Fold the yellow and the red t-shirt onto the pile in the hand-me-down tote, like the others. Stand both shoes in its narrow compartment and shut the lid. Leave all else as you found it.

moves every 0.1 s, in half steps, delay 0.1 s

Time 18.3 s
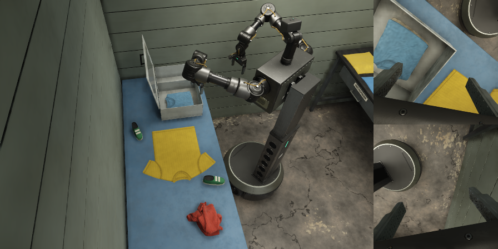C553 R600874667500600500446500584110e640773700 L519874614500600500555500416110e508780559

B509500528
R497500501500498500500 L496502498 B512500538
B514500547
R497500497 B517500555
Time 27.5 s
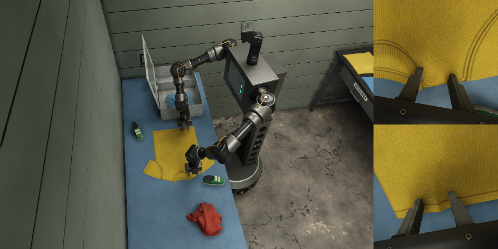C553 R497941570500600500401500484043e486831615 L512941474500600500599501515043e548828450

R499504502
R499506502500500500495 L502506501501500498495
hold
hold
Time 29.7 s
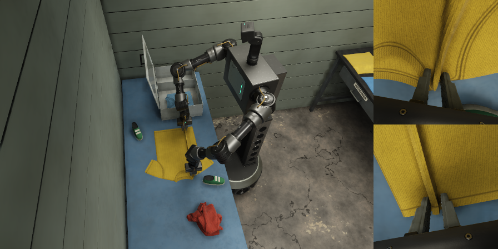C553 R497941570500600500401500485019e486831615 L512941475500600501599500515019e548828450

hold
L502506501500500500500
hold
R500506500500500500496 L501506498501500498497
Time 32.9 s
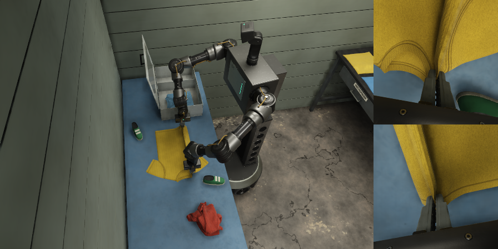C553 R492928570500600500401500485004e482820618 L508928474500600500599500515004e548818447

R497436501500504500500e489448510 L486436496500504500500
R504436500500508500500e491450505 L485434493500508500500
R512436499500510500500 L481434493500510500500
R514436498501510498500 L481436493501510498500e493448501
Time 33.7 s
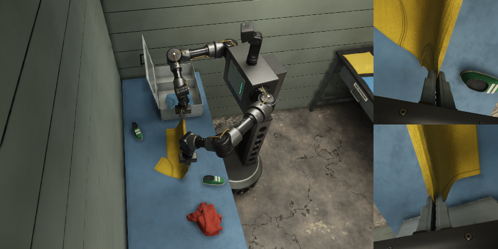C553 R496902569500600500400500496004e480802620 L501902472500600501600500504004e547800446

R528438496501510498500 L484436492500510500500
R529440494501510498500 L485438493500512500500
R529438494500510500500 L487438494500512500500
R532440493502512501500e508446482 L491442496500512500500
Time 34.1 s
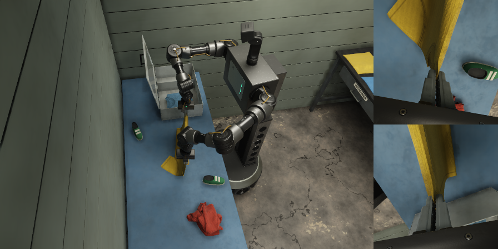C553 R501890568501600500400501503004e480794619 L498890470501600500600499497004e547792446

R531440495502512501500e515426476 L494442495500510500500
R534444494501512498500e516430481 L497442497500512500500
R534444494501512498500 L499444497500512500500
R534446494501512498500 L500446500500512500500
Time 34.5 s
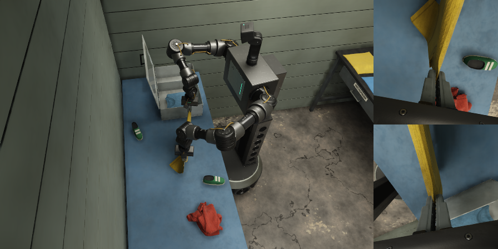C553 R508878566500600500401500511004e483781615 L497878469500600500599500489004e549785446

R536448494500512500500 L499446502500512500500
R538450493500512500500 L500448500498512499500e506458507
R544448491500512500500 L502450501500512500500e507450510
R544450490501514498500 L503450499500514500500e506450511
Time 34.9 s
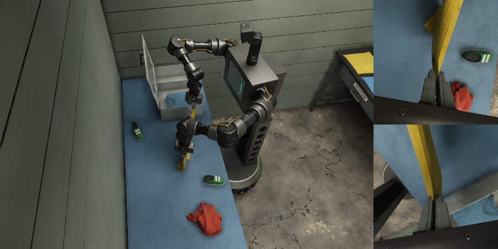C553 R515868565500600500402500519004e486773612 L497868469500600500598500481004e550777447

R546452491501514498500 L504450500500514500500e509456509
R546454491500512500500 L504452500501512498500e507464508
R544458491500510500500 L504458500501510498500
R536464493500510500500 L503466499500510500500
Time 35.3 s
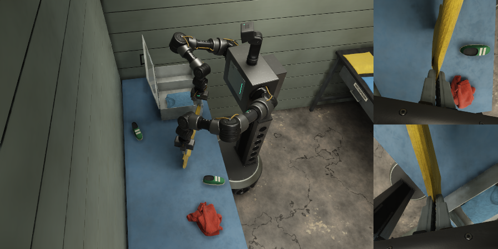C553 R524858563500600500404500527004e490765608 L498858469501600500596499473004e552769448

R531474495501508498500 L502474501500508500500
R522480495500506500500 L502480501500506500500
R514488498 L502486501
R507494499500502500500
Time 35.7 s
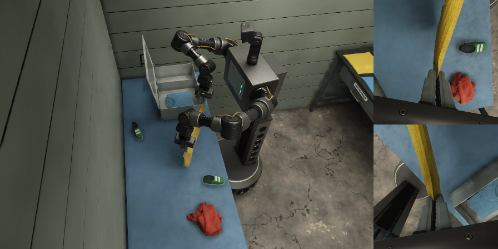C553 R529853562500600500405500532004e492762605 L498853469501600500595499468004e553767448

L500498500500502500500
hold
hold
hold
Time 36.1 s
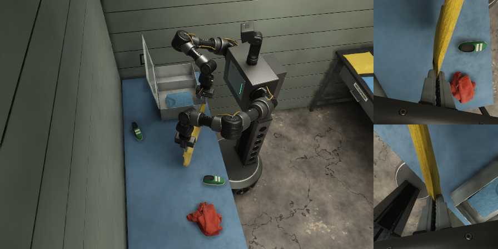C553 R530853562500600500405500532004e493762605 L498853469501600500595499468004e553767448

hold
hold
hold
hold
hold
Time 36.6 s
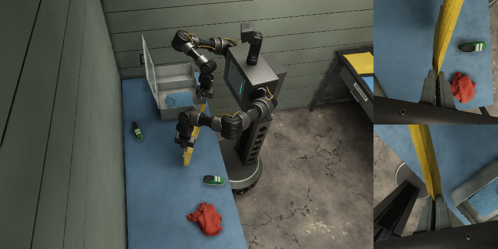C553 R530853562500600500405500532004e492762605 L498853469501600500595499468004e553767448

hold
hold
L500498500
hold
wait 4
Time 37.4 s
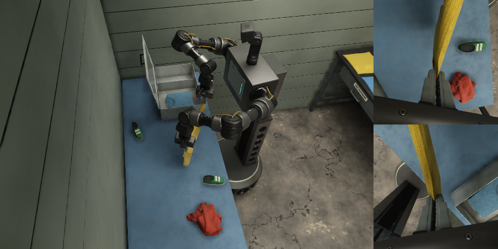C553 R530853562500600500405500532004e492762605 L498853469501600500595499468004e553767448

hold
L500500500
R497502503 L497502501
R494506504 L495506502499500502500
R489512506501502503500 L489512504
R484516506 L484518506500500504500
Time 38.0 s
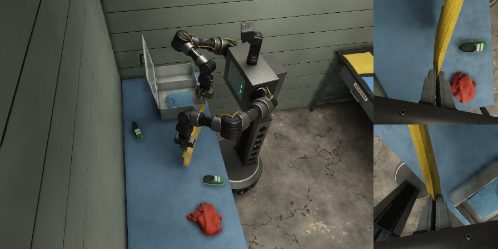C553 R529854562500600500405500532004e492763606 L497854470500600500595500468004e552768448

R479522508502500505500 L479524508502500505500
R474528508502500505500 L473528510502500505500
R471532511504500506500e494514499 L469530510501502507500
R468532512502500505500e500504500 L466532511501502507500
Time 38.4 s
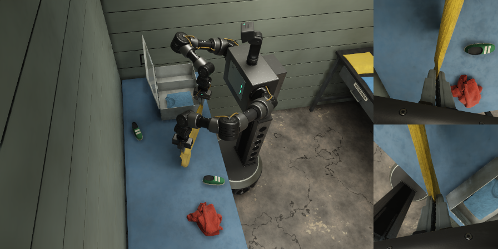C553 R524859564496600502405496532004e490766606 L492859471497600501595503468004e549772449

R468534512501500507500e503496497 L468532512503500508500
R468534512501502507500e502502496 L468534512503500508500
R468534512503502508500e495514497 L468534512503500508500
R468532512503500508500 L466534511501500507500
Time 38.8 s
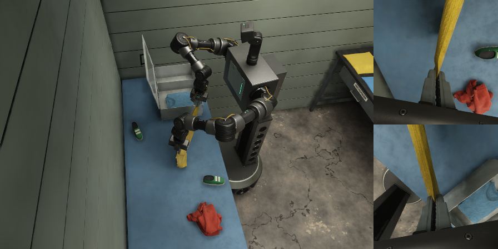C553 R518866566492600503406491533004e490767605 L486866474492600503594509468004e546777451

R468532512503500508500 L466534511501500507500
R468534512501500507500 L466534511500500509500
R466534511501500507500 L468534512503500508500
R468534512501500507500 L469532510503500508500
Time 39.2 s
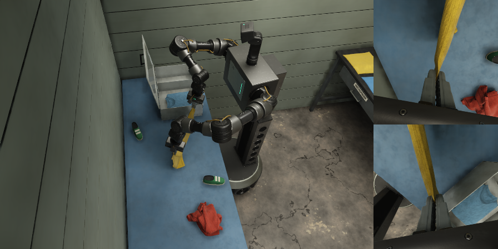C553 R511873568487599504406487532004e488772606 L479873476487599504594513468004e542782453

R468534512503500508500 L469532510503500508500
R468534512503502508500 L468534512502500510500
R468534512503502508500 L468534512501500507500
R466532511503500508500 L466534511501500507500
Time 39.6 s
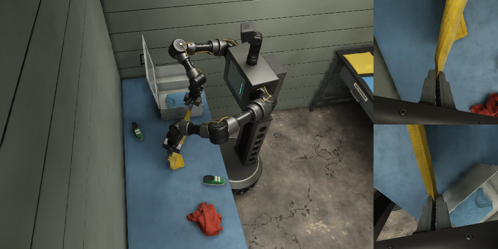C553 R505880570483598506407481533004e486778606 L473880478483598506593518468004e539788455

R468532512503500508500 L466532511501500507500
R468534512501500507500 L468534512502500510500
R468534512501500507500 L469532510502502510500
R468534512501500507500 L469534510503500508500e486526516
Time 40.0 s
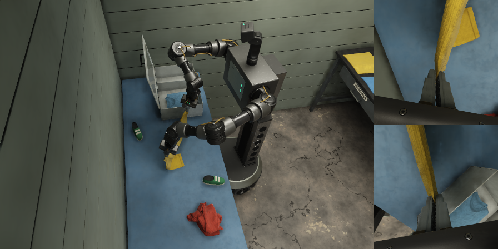C553 R498887573478597508408477532003e485783607 L467887480478597507592523468004e536794458

R468532512503500508500 L466532511503500508500
R468534512503500508500 L468534512501500507500
R468532512503500508500e499522497 L467532509501500507500
R468532512501500507500 L468534512501500507500
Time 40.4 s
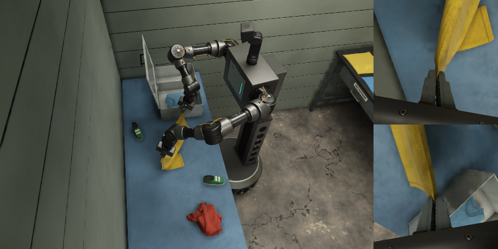C553 R492893575473596509409472531003e484789607 L460893482474596509591528469004e533800463

R469530510501500507500e494532508 L469532510503500508500
R471530511502502505500 L471528511503500508500
R476526509502500505500 L474524508501500507500
R481520509502500505500 L481520507499500506500
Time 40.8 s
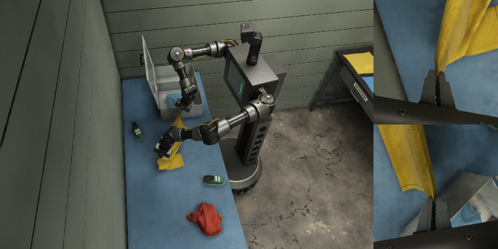C553 R486899577470595511410468531003e483794609 L454899484470595510590532469004e531806466

R487514505 L487512505500500504500
R492508503501500503500 L492508503
R497504501 L495504502501500503500
hold
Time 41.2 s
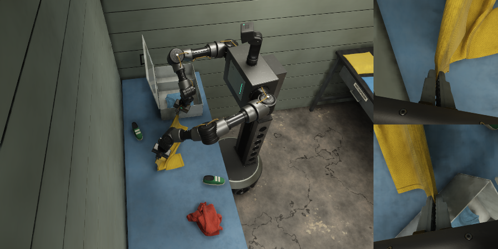C553 R484901577468594511411466531003e483796609 L452901485468594511589534469004e530808468

hold
hold
hold
hold
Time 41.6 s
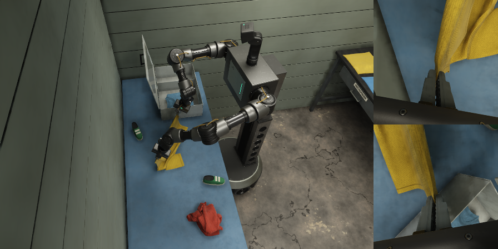C553 R484901577468594511411466531003e483796609 L452901485467594511589534470004e530808468

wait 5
R503500499 L505500498
R508502497501500503500 L509502495
R516506494 L516506494
R523508493501500503500 L523510493502500501500
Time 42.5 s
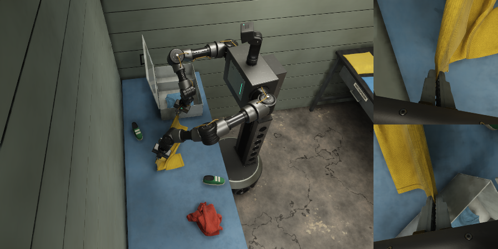C553 R485902577468594511411466531003e483797607 L453902485467594511589534470004e531808466

R530512492501500503500 L531512490501500503500
R534516489501500503500 L535514487501500503500
R536518488503500503500 L536518488501500503500
R536518488 L536520488503500503500
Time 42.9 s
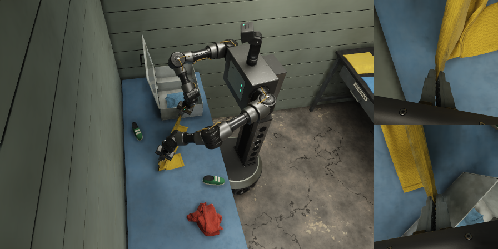C553 R491905575466593512412464530003e485800601 L459904483466593511588536470004e536809459

R536520488500500504500 L536522488e526504468
R534522489 L535522487
R534524489501500503500 L533524491
R531526490 L531526490
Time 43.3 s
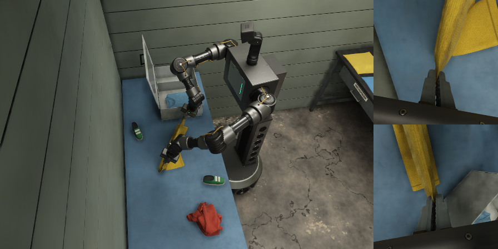C553 R498909573464593512412462530003e489806594 L466909480465593512588537470004e540810454

R531528490 L531526490
R531530490 L532528488
R531530490 L531530490
R528530491 L528532491
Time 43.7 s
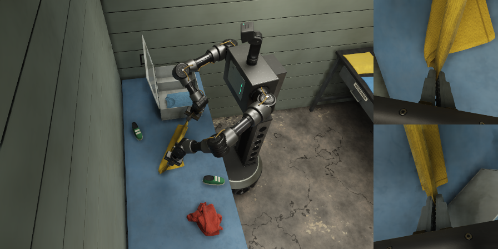C553 R504914571464592513413462530003e493812588 L472914478465593512588537470004e544814450

R528532491 L529532489
R528532491 L528532491
R530532492 L528532491
R530530492e521526479 L528532491
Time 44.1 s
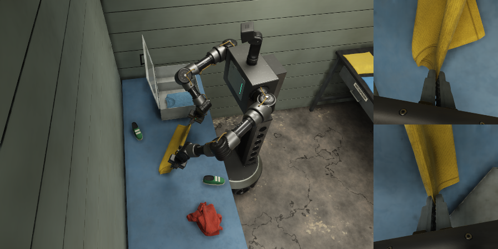C553 R509921569464592513413462530003e496819584 L478921476465593512588537470004e547817448

R528530491e523526478 L528532491
R528532491e522528481 L527530490
R528532491e524532482 L529532489
R528532491 L528532491
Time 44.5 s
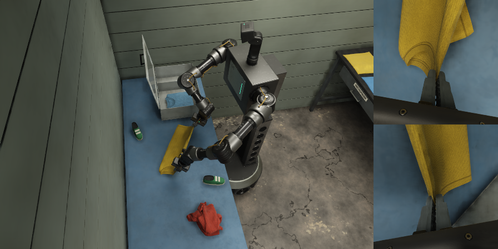C553 R515927567464593513413462530003e501824580 L483927474465593512588537470004e550821446

R528532491e520542494 L528532491
R526532492e518550504 L526532492
R523528493e515544505 L523528493
R518524495e514528498 L518524495
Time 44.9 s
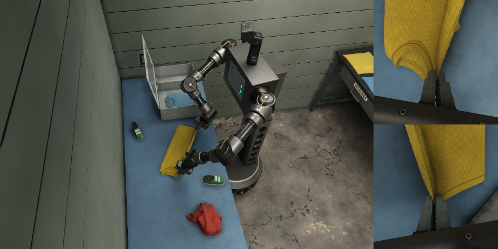C553 R520933565464592513413462530003e505833580 L489933473465593512588537470004e553825444

R515516496 L513516495
R510510498 L508510497
hold
R502502501
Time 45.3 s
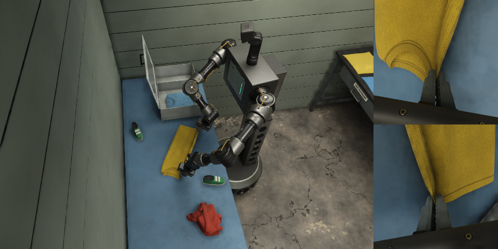C553 R523937564464592513413462530003e507835579 L491937472465593512588537470004e554827444

hold
L500500500
hold
hold
R500500500500500500510 L500498500500500500510
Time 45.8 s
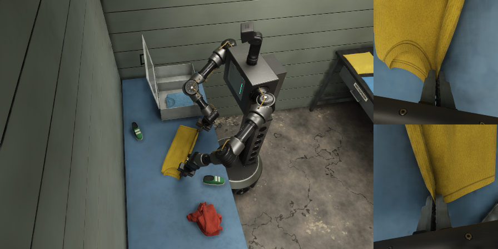C553 R523937564464592513413462530003e507835579 L491937472465593512588537470004e554827444

R500498500500500500523 L500496500500500500523
hold
R500496500500500500519 L500498500499500502530
L500498500
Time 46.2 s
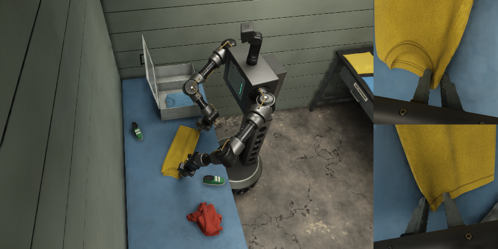C553 R523936564464593513413462530034e507835579 L491936472465593512588537470032e554827444

R500496500
L500496500
hold
R499498502
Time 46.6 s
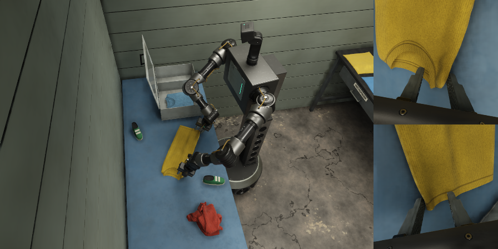C553 R523936564464593513413462530041e507835579 L491936472464593512588537470040e555826443

hold
hold
hold
R502490501499500497500 L500488500499500497500
R502478501496500494503 L500476500499500493503
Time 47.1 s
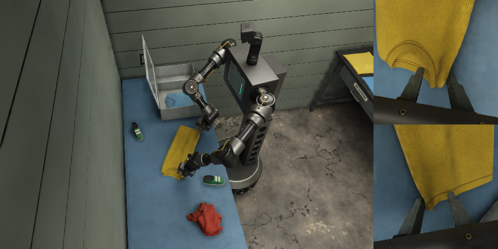C553 R523936564464593513412462530041e506834579 L491936472465593512588537470040e555826443

R500460500494500489500 L499456502497502488500e478458505
R500446500494500484504 L498444504496500485505e469448510
R498438499496494480500 L498436504495496482500e474444508
R496438498498488481500 L502436505495488482500e479450508
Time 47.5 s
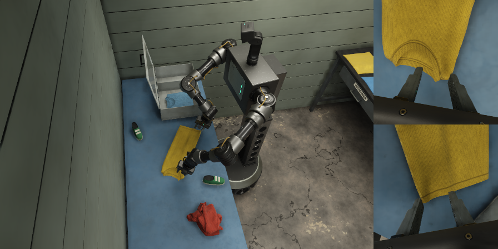C553 R523927564472596509410471531045e498826584 L491927472472596510591530470045e550817444

R493440497498480486500 L502438505498480486500e484456506
R491442496501474489500 L503440508501474489500
R486446496502470492500 L505444509502470490500
R483448494502470492500e478438519 L506446511502470490500
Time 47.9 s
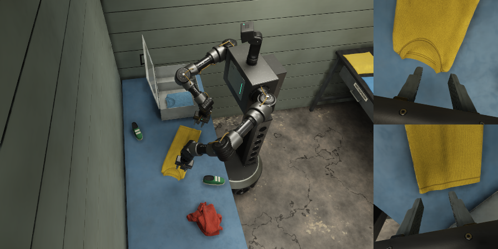C553 R521915563480598505404480517045e492815590 L491915473480598506596521482045e548809445

R477446492500470491500e478432523 L506446516501470489500
R475448493502470492500 L508450517500470491500
R473452492502470490500 L509452519500470491500
R471454491502470490500 L510454520502470492500
